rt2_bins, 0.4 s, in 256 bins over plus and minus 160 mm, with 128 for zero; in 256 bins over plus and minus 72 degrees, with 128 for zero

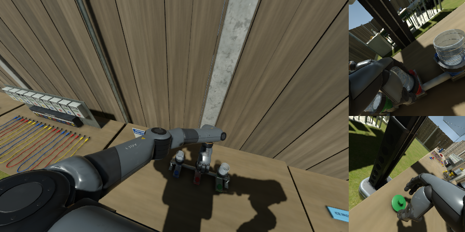R 163 -325 52, 1 0 -100, -20 98 0, 55, tips 17 11 124, 27 82 125, 6 82 125, -16 83 121. L 476 -36 112, -1 -1 -100, 100 9 -1, 53, tips 17 -12 123, 27 -81 125, 6 -82 124, -15 -77 121. Base. Camera 131 23 812, 70 21 -68, 29 -96 0

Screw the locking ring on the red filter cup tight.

0 128 128 128 128 128 128 110 128 128 128 128 128 128 128 128 128 128 128 128 128 130 129 129 127 127 150 126 139 130 129 122 129 128 126 129 128 128 128 128 128 128
